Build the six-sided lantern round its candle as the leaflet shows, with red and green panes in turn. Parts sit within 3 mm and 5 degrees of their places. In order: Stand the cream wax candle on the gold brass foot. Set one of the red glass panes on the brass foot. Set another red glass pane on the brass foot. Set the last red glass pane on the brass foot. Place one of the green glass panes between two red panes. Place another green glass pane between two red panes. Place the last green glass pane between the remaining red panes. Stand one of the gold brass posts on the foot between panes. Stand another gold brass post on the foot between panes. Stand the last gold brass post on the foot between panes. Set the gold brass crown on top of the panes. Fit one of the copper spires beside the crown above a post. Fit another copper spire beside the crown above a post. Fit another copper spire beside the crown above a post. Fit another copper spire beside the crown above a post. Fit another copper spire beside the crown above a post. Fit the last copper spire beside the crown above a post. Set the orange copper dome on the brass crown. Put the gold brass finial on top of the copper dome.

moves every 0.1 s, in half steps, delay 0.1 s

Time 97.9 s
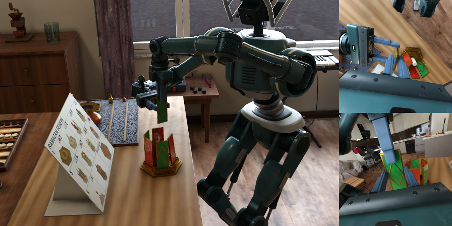C525 R486674633548500412412500452045e500683744 L485667636499600501549501413013e544601588

hold
hold
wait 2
R500500500500500500511
hold
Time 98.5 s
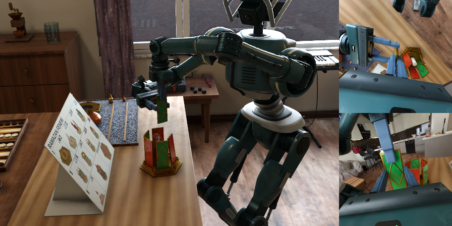C525 R486674633548500412412500452045e500683744 L485667635499600501549501413004e544601588

hold
hold
R495500509500500500468 L505500491500502500500e506492495
R485500526 L514500475500506500500
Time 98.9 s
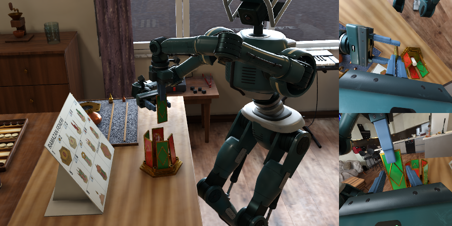C525 R486674633548500412412500452056e500683744 L485667635499600501549502413004e544601588

R472500536497502513500 L524504460500524500500
R456500534492506537500 L528512451500550500500
R444502527487508559500 L528518451500570500500
R437500522486508573500e494494501 L527522452498580499500
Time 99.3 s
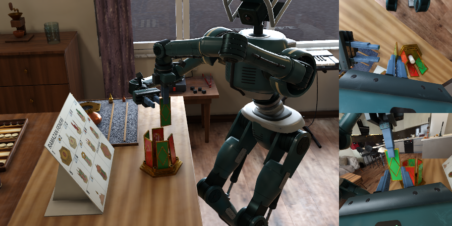C525 R480674640546503411412488454026e500680748 L490668628499600501531501405004e548600580

R435500518487506579500 L526526457498584499500
R436500514489502580500 L525526458498584499500
R439500510490500581500 L521528460500582500500
R444500510493498581500 L516532459501582498500
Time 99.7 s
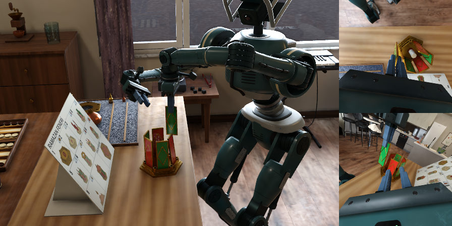C525 R466674644536519409432438461024e498678747 L495673618499600500471500404004e552605569

R444500510496494580500 L509536462500572497500
R446500511499490580500 L500536467498552499500e506520482
R447500509500488581500 L491534473500532500500
R449500511503486581500 L483528479
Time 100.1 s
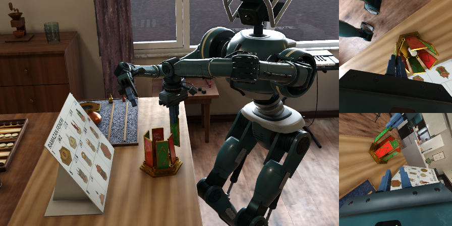C525 R454674647524534409481410461024e495676745 L497681610500600500428500431004e554612562

R450500509507482579500 L487522487
R450500509510478579500 L494510495
R451500510510476579500
R450500512512474575500
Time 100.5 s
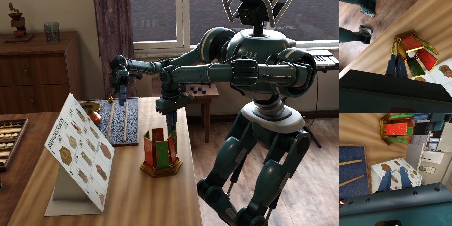C525 R443674649510549414540419458024e491673743 L494685607500600500424500435004e553615562

R451500510516472574500
R451498510519470573500
R453500512520466572500
R453498512524464570500
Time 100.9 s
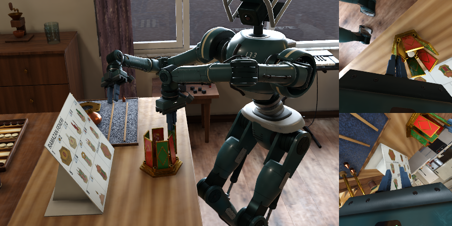C525 R433674651496562421584459464024e487669741 L494685607500600500424500435004e553615562

R451498510526464568500
R451498510528462565500
R452500513532458563500
R452498513535458560500
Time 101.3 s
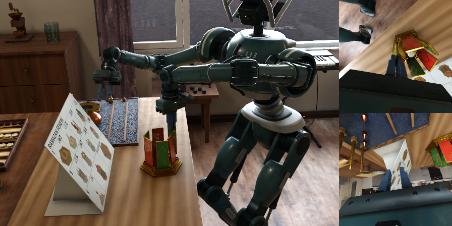C525 R421674654481572433598518492024e482663736 L494685607500600500424500435004e553615562

R450498512536456558500
R450496512540454556500
R449496513542454553500
R449496513545454550500
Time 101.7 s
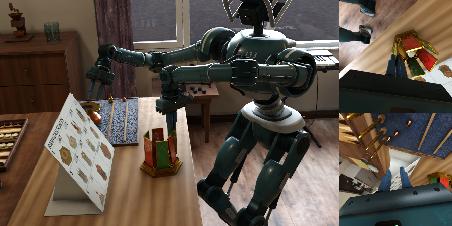C525 R412673657470578445582550528024e479660733 L494685607500600500424500435004e553615562

R448498515547452547500
R445496515548450545500
R445496515549450541500
R442496516552450538500
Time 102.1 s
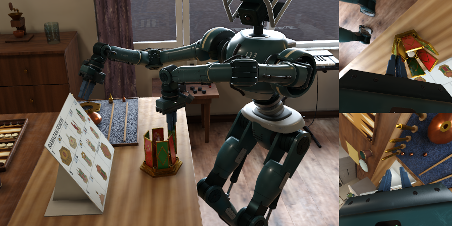C525 R400673660459582461545555570024e476655728 L494685607500600500424500435004e553615562

R441498515556450536500
R439502516557452531500
R446506514554456525500
R455512513548462520500
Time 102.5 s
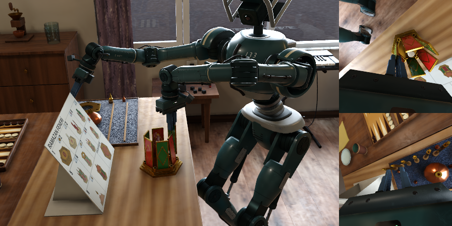C525 R388672664449583478502526596024e472649720 L494685607500600500424500435004e553615562

R470520509533472513500
R486530505515486507500
R497526500505496504500
R500514500
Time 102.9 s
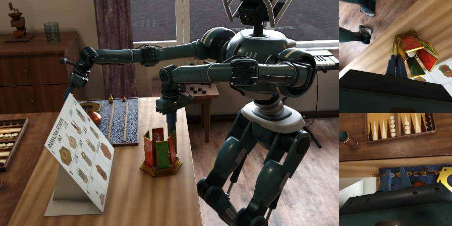C525 R381677666444582488480501598024e471647715 L494685607500600500424500435004e553615562

hold
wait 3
L500502500
L500506500
L500508500
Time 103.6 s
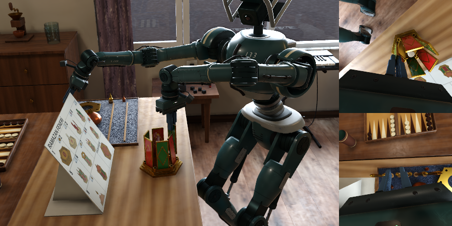C525 R381678666444582489480500598024e472648715 L494686607500600500424500435004e553615561

L499510502
L498508499
L495504496
L494500495
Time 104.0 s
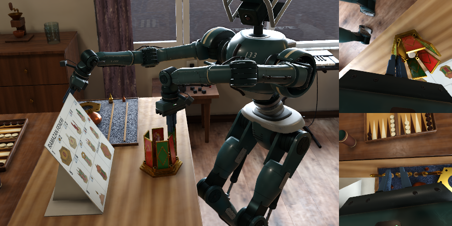C525 R381678666444582489480500598024e472648715 L494687607500600500424500435004e553616562

L494500495
L495500496
L497502498
L500504500
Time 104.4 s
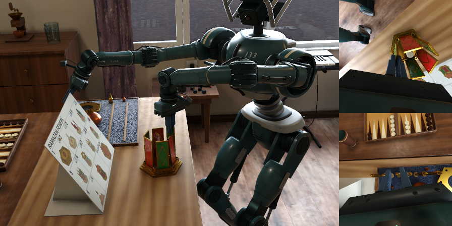C525 R381678666444582489480500598024e472648715 L493688606500600500424500435004e552616562

L500506500
L500508500
L500510500
L500510500
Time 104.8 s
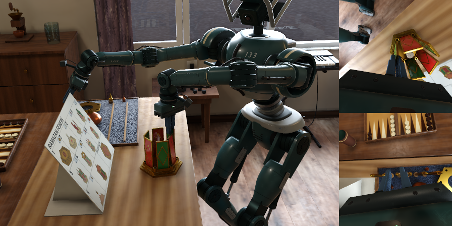C525 R381678666444582489480500598024e472648715 L493689606500600500424500435004e552617562

L500510500
L500510500
L500510500
L500506500
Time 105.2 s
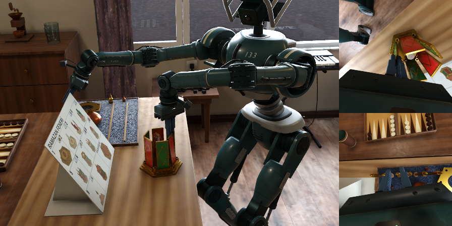C525 R381678666444582489480500598024e472648715 L493691606500600500424500435004e552618562

L500500500
hold
hold
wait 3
L500500500500500500510
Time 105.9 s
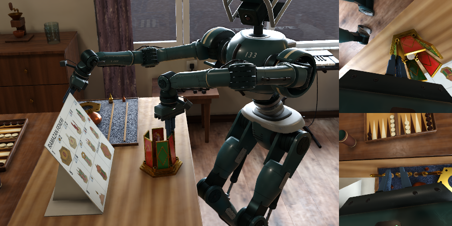C525 R381678666444582489480500598024e472648715 L493691606500600500424500435004e552618562

L500500500500500500507
hold
hold
hold
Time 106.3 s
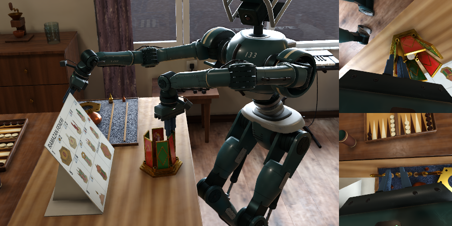C525 R381678666444582489480500598024e472648715 L493691606500600500424500435011e552618562

hold
hold
hold
hold
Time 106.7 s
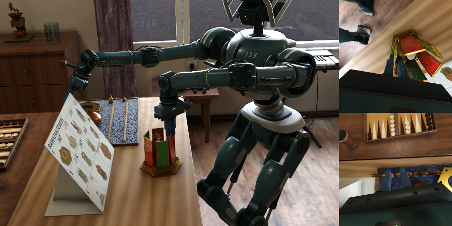C525 R381678666444582489480500598024e472648715 L493691606500600500424500435011e552618562

hold
hold
hold
hold
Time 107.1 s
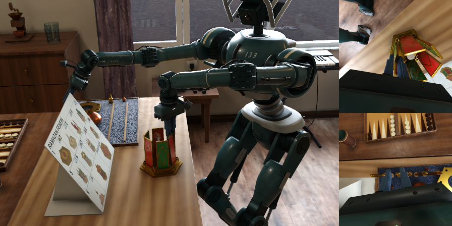C525 R381678666444582489480500598024e472648715 L493691606500600500424500435011e552618562

hold
L500500500500500500513
hold
hold
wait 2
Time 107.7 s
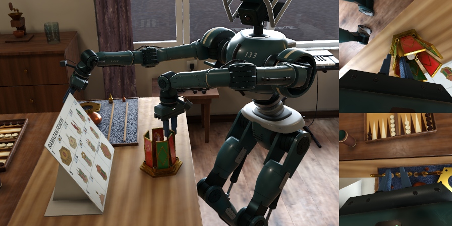C525 R381678666444582489480500598024e472648715 L493691606500600500424500435024e552618562

L500488500
L500468500
L500450500
L500440500
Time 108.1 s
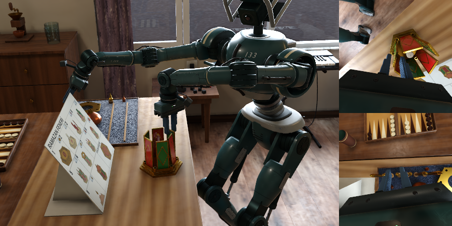C525 R381678666444582489480500598024e472648715 L493687606500600500424500435024e552617562

L501446493500516500500
L504462485500542500522
L505476474500564500500
L507486465500578500500
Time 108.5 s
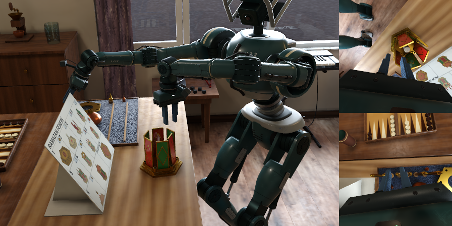C525 R381678666444582489480500598024e472648715 L493676603500600500412500452033e555612561

L508496461500584500500
L509502462500586500500
L509508466500576500500e519510479
L505516474500560500500
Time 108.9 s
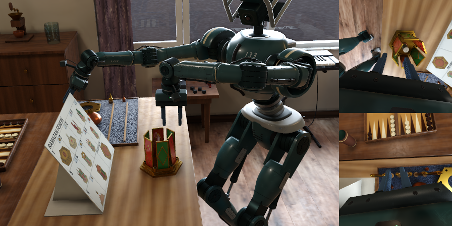C525 R381678666444582488480500598024e472648715 L495676595499600500401499511046e559615555

L503526487500538500500
L501536496
L500540500
L500540500
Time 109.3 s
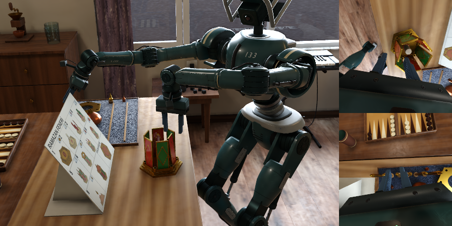C525 R381678666444582489480500598024e472648715 L496682592499600500406499534046e560618553

L502538501500500500500
L500536500500500500474
L500524500
L500510500
